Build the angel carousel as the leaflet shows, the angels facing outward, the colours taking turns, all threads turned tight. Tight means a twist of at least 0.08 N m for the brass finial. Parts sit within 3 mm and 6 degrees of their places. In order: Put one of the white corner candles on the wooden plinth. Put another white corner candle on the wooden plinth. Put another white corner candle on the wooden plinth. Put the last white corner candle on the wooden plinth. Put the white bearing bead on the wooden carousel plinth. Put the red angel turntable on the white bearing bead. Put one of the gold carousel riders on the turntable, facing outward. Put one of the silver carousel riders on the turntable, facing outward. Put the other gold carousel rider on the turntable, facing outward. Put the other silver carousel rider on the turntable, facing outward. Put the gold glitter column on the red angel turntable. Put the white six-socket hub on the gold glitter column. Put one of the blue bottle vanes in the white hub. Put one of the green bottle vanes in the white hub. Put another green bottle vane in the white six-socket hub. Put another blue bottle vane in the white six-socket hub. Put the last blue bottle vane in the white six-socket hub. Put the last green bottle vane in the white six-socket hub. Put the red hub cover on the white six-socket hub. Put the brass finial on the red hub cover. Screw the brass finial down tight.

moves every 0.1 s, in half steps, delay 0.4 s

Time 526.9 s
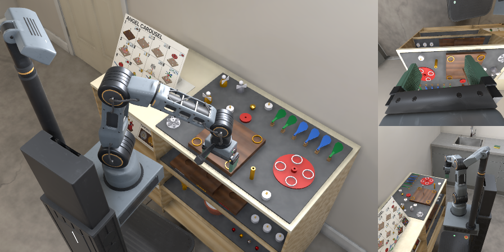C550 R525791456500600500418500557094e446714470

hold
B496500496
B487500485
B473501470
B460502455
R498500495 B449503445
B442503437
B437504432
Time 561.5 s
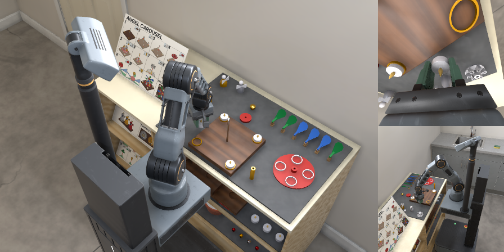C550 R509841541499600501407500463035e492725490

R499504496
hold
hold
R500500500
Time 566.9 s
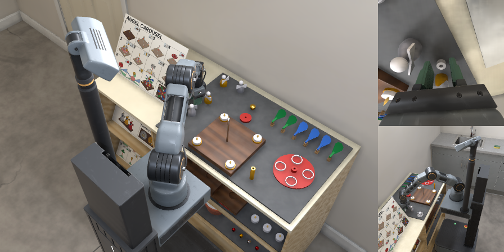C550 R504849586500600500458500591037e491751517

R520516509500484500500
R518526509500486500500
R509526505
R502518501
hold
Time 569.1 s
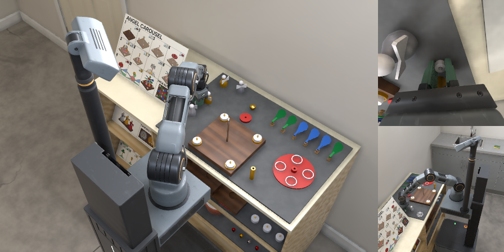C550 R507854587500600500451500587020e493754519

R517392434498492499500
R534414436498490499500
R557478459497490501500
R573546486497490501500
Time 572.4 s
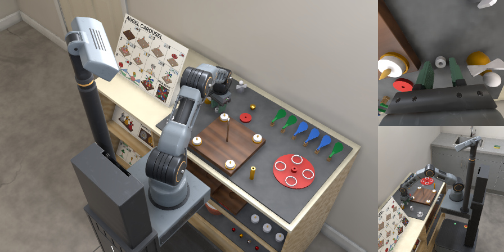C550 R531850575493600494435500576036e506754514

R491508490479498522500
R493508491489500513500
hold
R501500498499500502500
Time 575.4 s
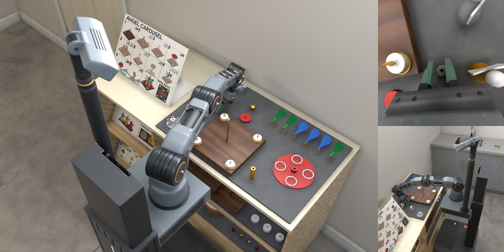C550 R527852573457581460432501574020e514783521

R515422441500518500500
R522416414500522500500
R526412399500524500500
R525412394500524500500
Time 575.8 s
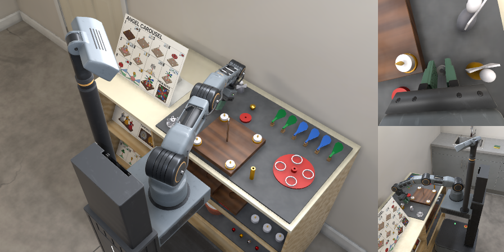C550 R527845572456581460433501574020e514777520

R525412394497524501500
R527414395497524501500
R525418401497522501500
R523428413498520499500
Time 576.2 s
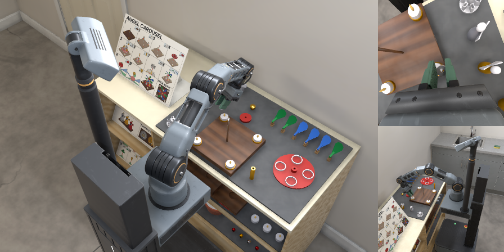C550 R531829556451581468445500584020e515751508

R516456438498514499500
R509486463497510501500
hold
R503502497
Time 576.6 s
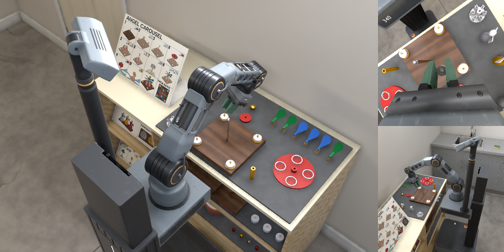C550 R537811535446581476460500592020e513733490

hold
hold
hold
hold
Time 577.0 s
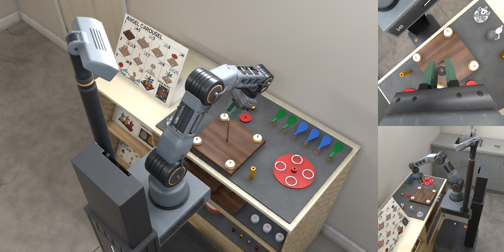C550 R539806526444581480468501595020e512728483

hold
R493500495503500499500
R485500488
R481500487
R485502488
R491504495
R497506497
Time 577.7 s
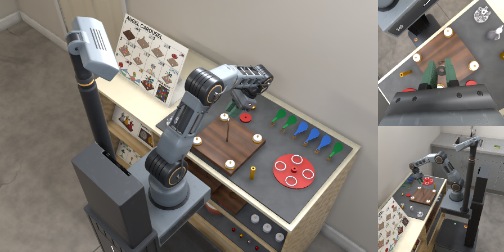C550 R538806525445581481468501595020e511728483

R500508500
R502508501
R500508500
R500508500
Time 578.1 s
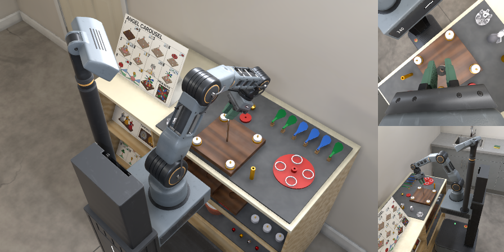C550 R535806523445581481468500595020e509726481

R500506500
hold
hold
hold
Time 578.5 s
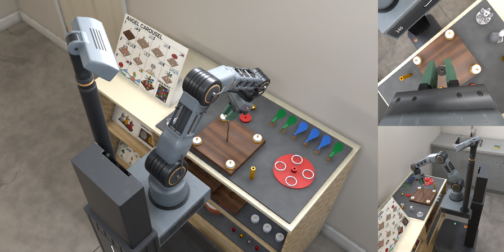C550 R536808523445581481468500595020e510726481

R500504500
R500508500
R500510500
R500508500
R500506500
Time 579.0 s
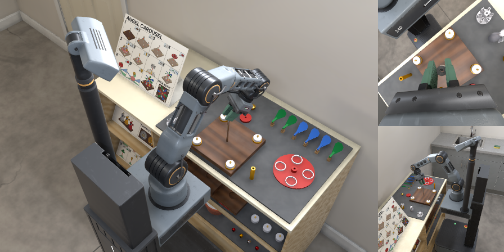C550 R536809523445581481468500595020e510727482

hold
hold
hold
R500518500
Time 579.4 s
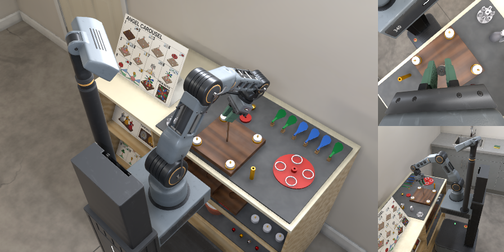C550 R536811523445581481468500595020e511727482

R500540500
R500560500499500502500
R500570500
R500578500
R500578500
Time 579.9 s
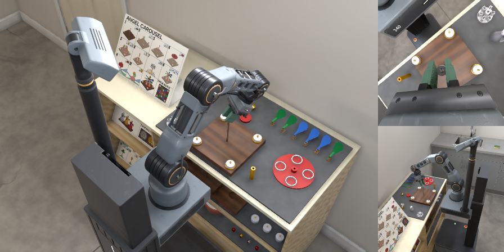C550 R536812523445581481468500595020e511728483

R500578500
R500576500
R500564500
R500546500
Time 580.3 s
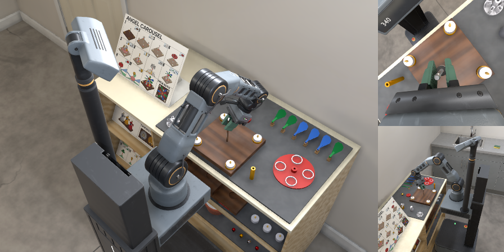C550 R536826523444580480468501595020e516733487

R501524498
hold
hold
hold
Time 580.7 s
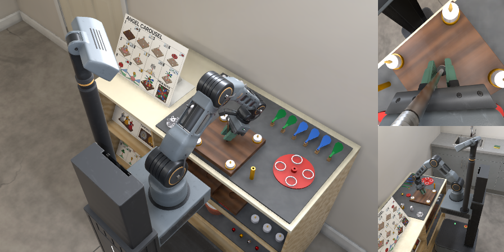C550 R535842523444580480468501595020e521740492

R500500500500500500511
hold
hold
hold
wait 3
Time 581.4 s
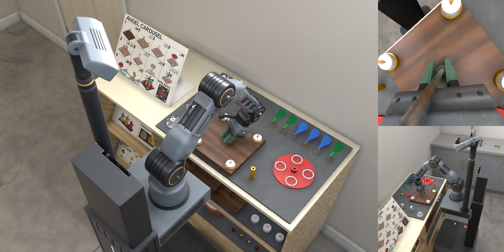C550 R536845523444581481468500595020e522742493

hold
R506482502
R513462505
R519444507
R519436507
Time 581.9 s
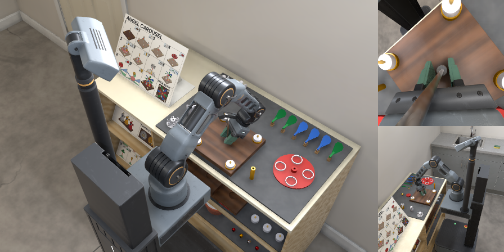C550 R536845523444581481468500595031e522742493

R521432507
R523434508500500500507
R527440503
R536450496499496502500
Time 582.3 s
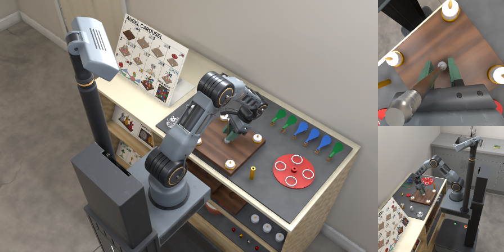C550 R538838524444581481468500595031e521739491

R562472475499492502500
R588496455500488500500
R609506439500484500500
R619506434500484500500
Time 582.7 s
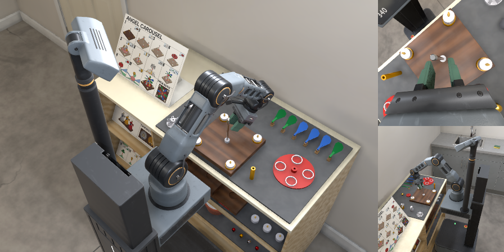C550 R542824525444581481468500595031e519735488

R622506433500484500500
R622506431500482500500
R622504431500482500500
R619508434501482498500
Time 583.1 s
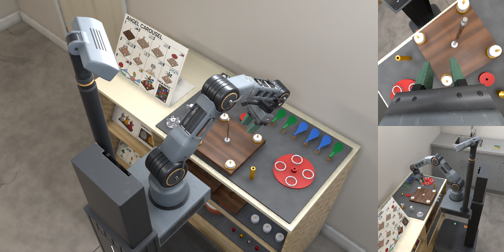C550 R559821517446581477460500592038e526740486

R606524440501482498500
R592538450500482500500
R574560460498484499500
R550588473499484497500
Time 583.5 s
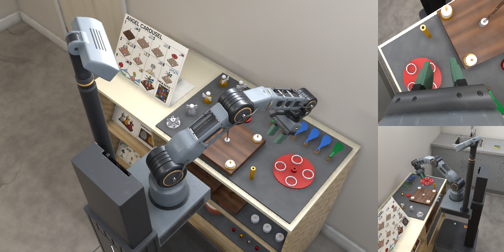C550 R585822503448581471450499587038e539753482

R524592481501486498500
R505572487
R497540490500496500500
R495516496
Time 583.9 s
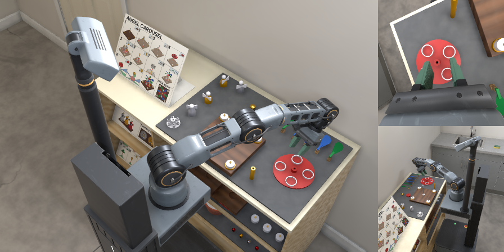C550 R604828493452581465440499580038e550776479

hold
R499500502
hold
hold
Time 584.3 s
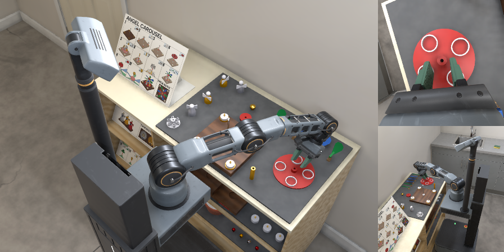C550 R607843489455581462435499576038e552786479

hold
R493514495
R486528491
R483532488498502499500
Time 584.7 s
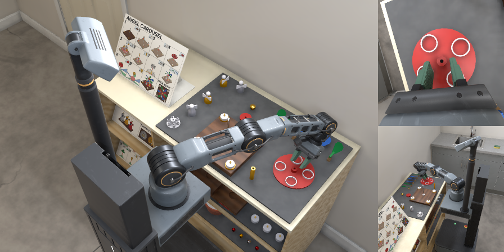C550 R607844489455581462435500576038e552785479

R486526486
R491516490
R495506496
hold
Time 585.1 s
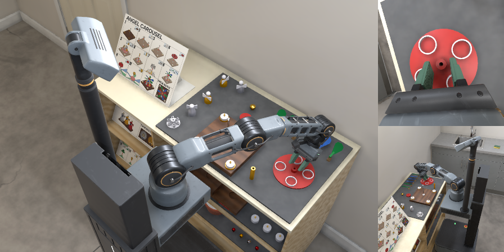C550 R605847488455581462435500576038e552783479

R500500500500500500481
hold
hold
hold
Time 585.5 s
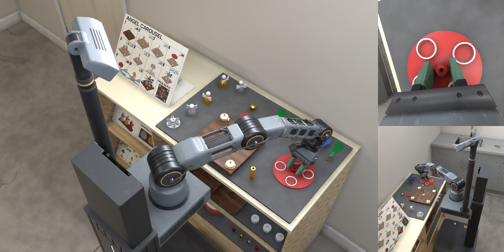C550 R603850487455581462436500576038e551780478

hold
hold
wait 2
R500500500500498500495
hold
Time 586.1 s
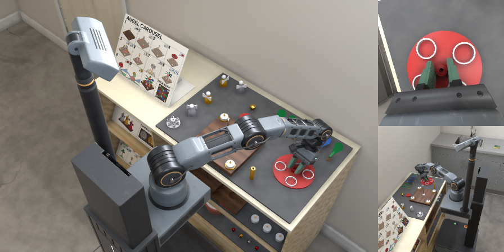C550 R603850487455581462436500576023e551780478

R499500502500500500500
hold
R500500500
R500498500
R500484500
R499464502
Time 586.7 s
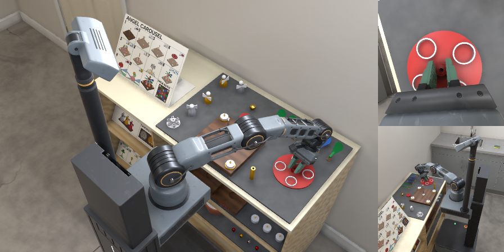C550 R603850487455581462435500576023e551780478

R492446506500502500500
R481432510500506500500
R468410518500508500500
R458390523500512500500
R450378527500512500500
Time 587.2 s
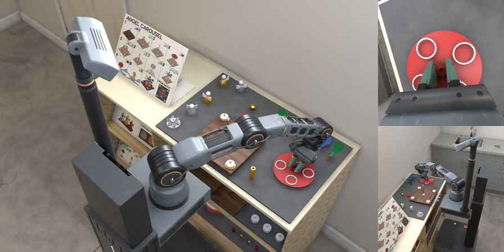C550 R603847487455581462435500576023e551777478

R449376529500514500500
R444376531499514502500
R439382533499514502500
R421402544499514502500
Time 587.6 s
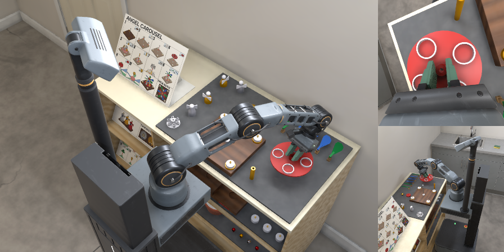C550 R597829490454581464440501580023e546762478

R402430554499516502500
R389462562500516500500
R383488566502514501500
R380508568501514503500
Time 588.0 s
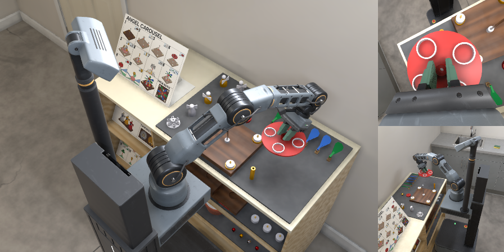C550 R586804496451581469447501585023e535744477

R381520566499514502500
R389526560500512500500
R403530552502512501500
R433530538502510501500
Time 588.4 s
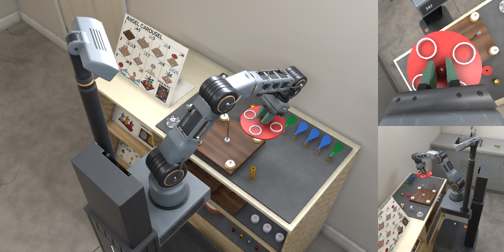C550 R564795508448581474456501590023e521731478

R465530521
R488518509
R497508503
hold
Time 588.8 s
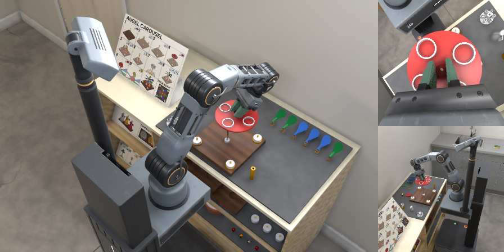C550 R541800520446581479464501593023e510726479

R500500500
hold
hold
hold
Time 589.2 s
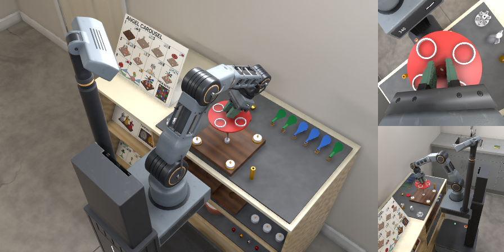C550 R536804523445581480467500594023e509726481

R500506500499502502500
R500514500
R500516500
R500512500
R500506500
hold
R500500500
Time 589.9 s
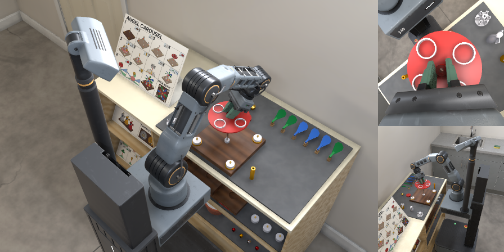C550 R536806523444581481467500595023e510726481

hold
R500500500
R500504500
R500508500
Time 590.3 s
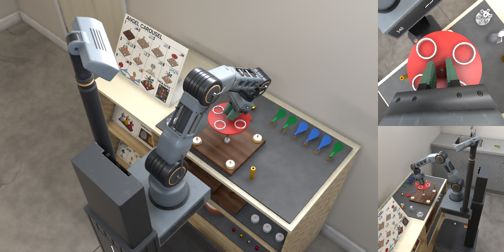C550 R536807523444581481467500595023e510727482

R500510500
R500508500
hold
hold
hold
